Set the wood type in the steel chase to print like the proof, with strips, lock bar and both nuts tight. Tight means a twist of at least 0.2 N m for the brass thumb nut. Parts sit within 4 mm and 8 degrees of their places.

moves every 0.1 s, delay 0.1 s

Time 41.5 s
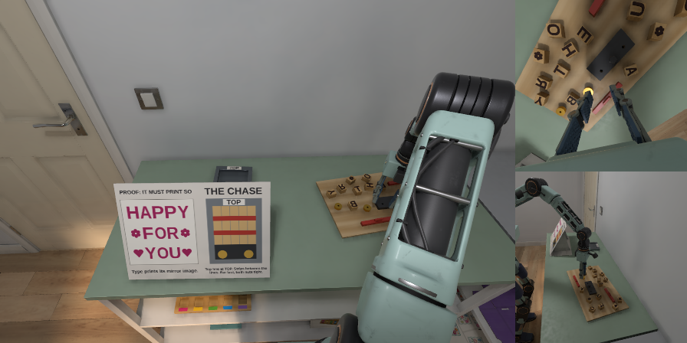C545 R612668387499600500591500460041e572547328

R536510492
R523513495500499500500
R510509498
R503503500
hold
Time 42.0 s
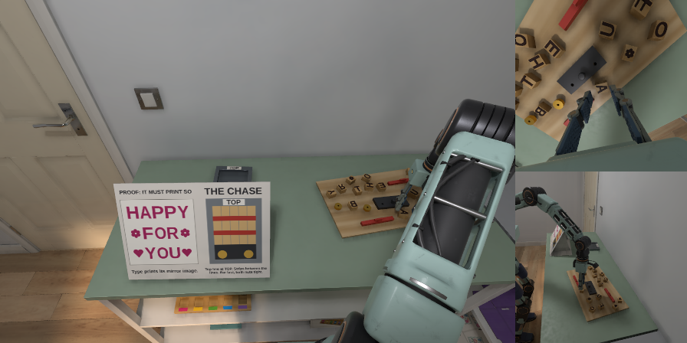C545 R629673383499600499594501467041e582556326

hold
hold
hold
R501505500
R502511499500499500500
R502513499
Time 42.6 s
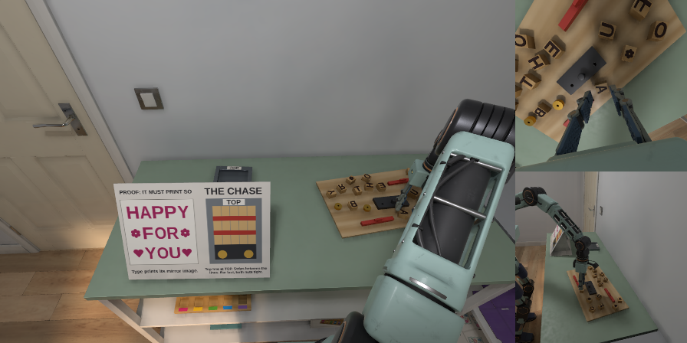C545 R629673383500600500594500466041e582556326

R500511500
R499508500
R500504500
R500501500
R500501500500500499481
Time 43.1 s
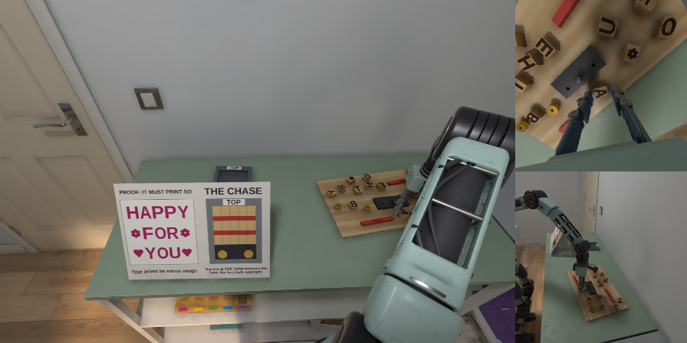C545 R629678383500600500594500467041e583560327

R500500500
R500500500500500500500
hold
R500500500
hold
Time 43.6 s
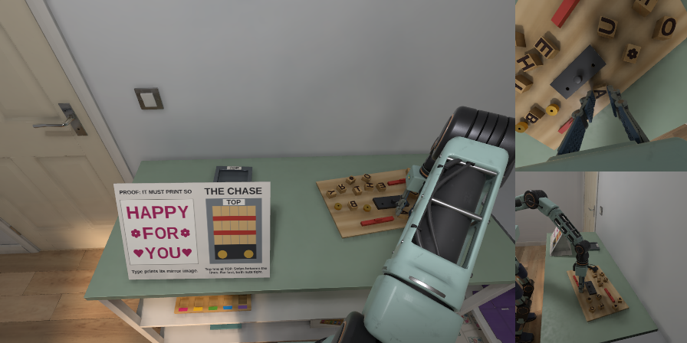C545 R629679383500600500594500467029e583559327

hold
R500500500500500500504
hold
hold
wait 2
R500487500
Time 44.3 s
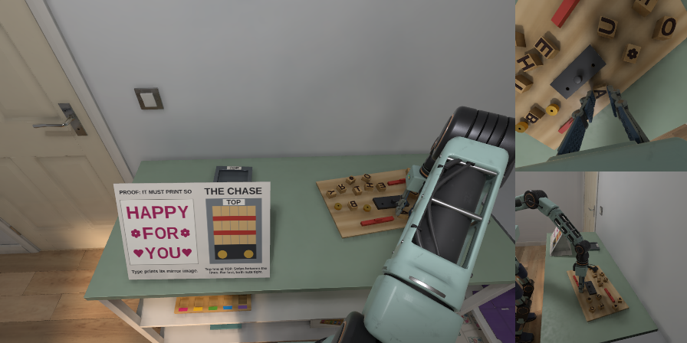C545 R629679383500600500594500467029e583559327

R497474500
R483467504500498500500
R465471508500494500500
R450481511500488500500
R441490513499481500500
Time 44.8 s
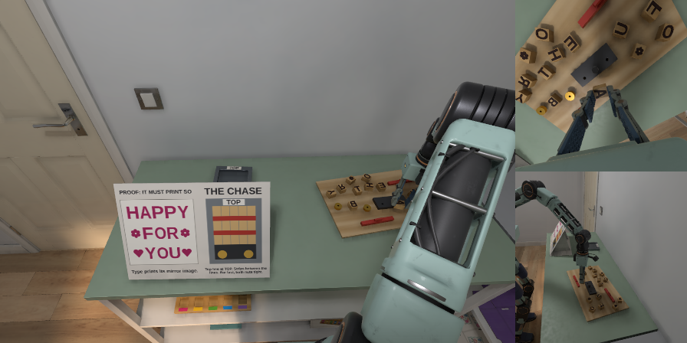C545 R619666385500600501596500473029e577549325

R438496513499477501500
R438499514500475501500
R437500514500474501500
R436500514500474500500
R437500513499474500500
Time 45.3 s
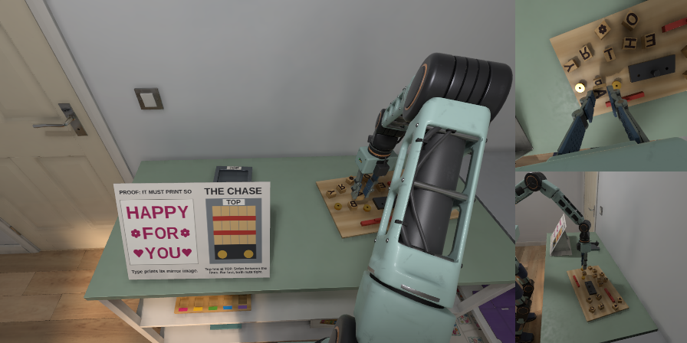C545 R585664393500600500598500518029e563540328

R436500514500474501500
R437500515500474501500
R437500514500474501500
R438500514500474500500
R437500514500474501500
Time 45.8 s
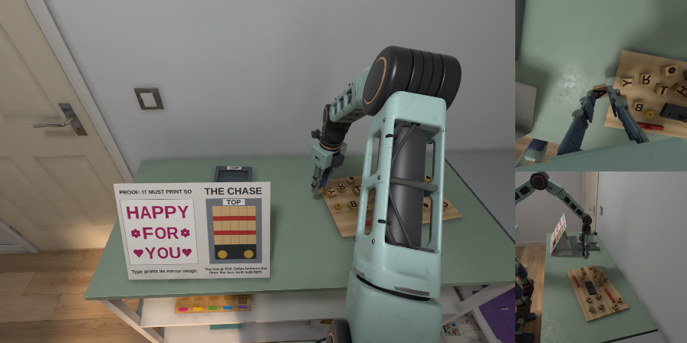C545 R551664400500600500578500562029e550539331

R437500514500474501500
R437501514501474501500
R437500514501474500500
R436500514501474500500
R437500514500475500500
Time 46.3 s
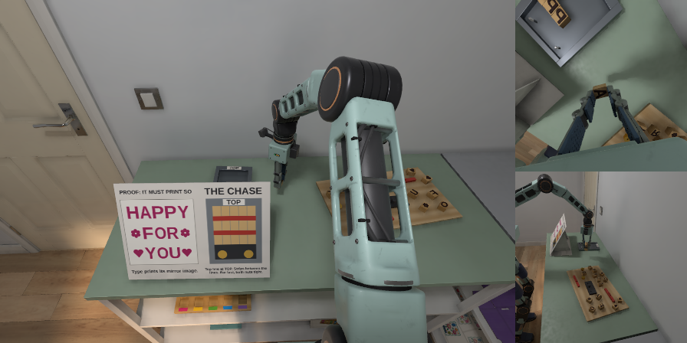C545 R520664407500600500544500590029e536545337

R438502514500476501500
R440505513500481501500
R447508512501487500500
R463514509501493500500
R479518505501497501500
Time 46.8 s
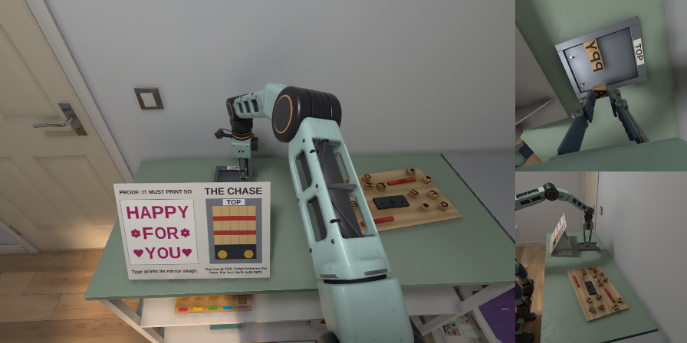C545 R485666415500600499505501600029e520558342

R493513502
hold
hold
hold
hold
